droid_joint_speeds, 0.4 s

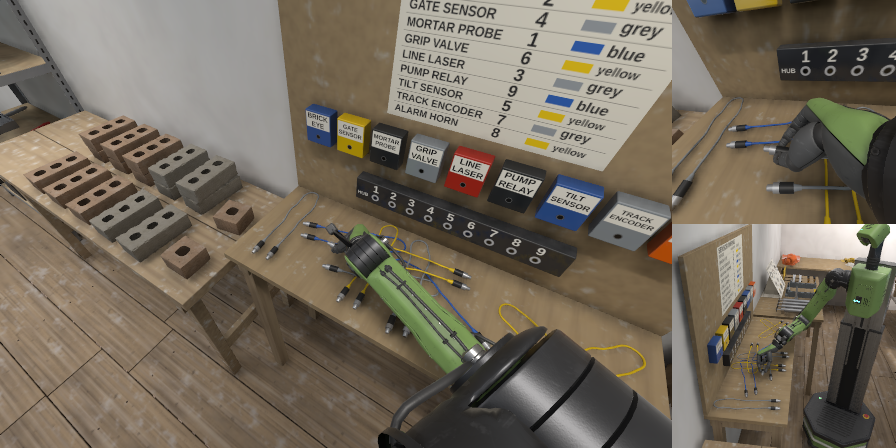R joints 1 27 108 -68 93, 536 -341 873, 55 26 -79, 36 -93 -6, 3, tips 16 34 124, 16 59 126, 6 45 62, -10 43 55. Torso joints 727. Base. Head -34 46. Camera 117 -46 1483, 58 -39 -72, -56 -83 0

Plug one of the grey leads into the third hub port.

[0.16, -0.09, 0.06, -0.46, 0.55, 1.00, 0.000, 0.000, 0.000, 0.000, 0.000, 0.000, 0.000, 0.000, 0.000, 0.000, 0.000, 0.000, 0.000, 0.000, 0.000, 0.000, 0.00, 0.00]
